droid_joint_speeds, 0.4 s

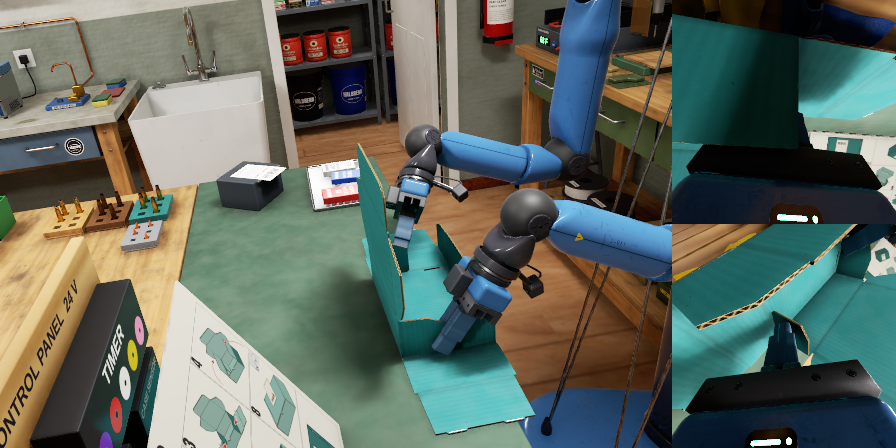R joints 8 -2 115 39 -80 20, 531 -137 944, 54 55 -63, 15 68 72, 0. L joints -15 6 109 -4 -80 1, 575 104 923, 58 -7 -81, 21 98 6, 7. Torso joints 694. Base. Camera 893 715 1493, -25 -85 -46, -94 33 -11

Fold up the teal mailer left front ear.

[-0.28, 0.09, -0.10, -0.15, 0.16, 0.20, 1.00, 0.00, 0.00, 0.00, 0.00, 0.00, 0.00, 1.00, 0.000, 0.000, 0.000, 0.000]
